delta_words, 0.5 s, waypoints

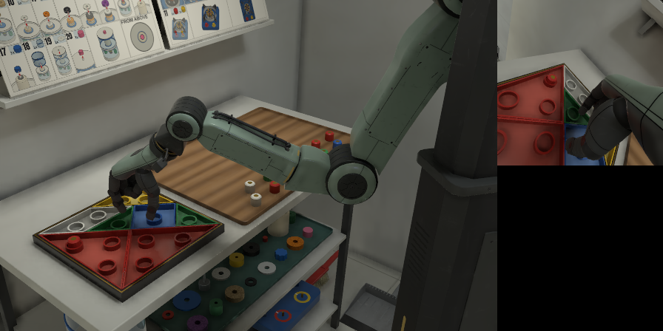R -241 649 985, -1 100 0, -94 -1 35, 31, tips 19 21 149, 19 91 150, 8 52 90, -13 49 79. Base. Camera 718, 0 48 88, 100 -1 0

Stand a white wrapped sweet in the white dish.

R right 183 away 87 ccw 10 tipright 1t500499500i500500500m500500500r500500500 B500500500
